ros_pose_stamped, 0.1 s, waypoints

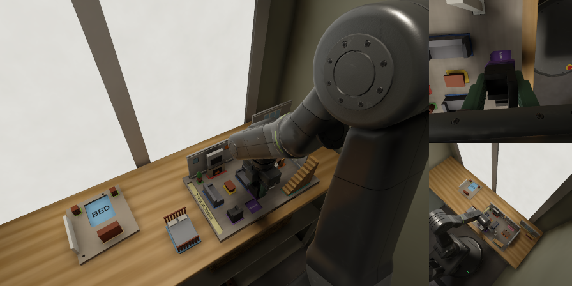R 405 -114 118, 0 0 -100, -100 3 0, 37. Base. Camera 123 221 731, 60 -38 -70, -55 -84 -2
pose: {position: {x: 0.4054, y: -0.1141, z: 0.1182}, orientation: {x: 0.697, y: -0.717, z: 0.000, w: 0.003}}
gripper: {position: 0.0370}
base: {forward: 0.0000, left: 0.0000, turn_left: 0.000}

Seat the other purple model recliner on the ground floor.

pose: {position: {x: 0.4034, y: -0.1081, z: 0.0556}, orientation: {x: 0.688, y: -0.726, z: -0.002, w: 0.002}}
gripper: {position: 0.0292}
base: {forward: 0.0003, left: 0.0002, turn_left: 0.000}
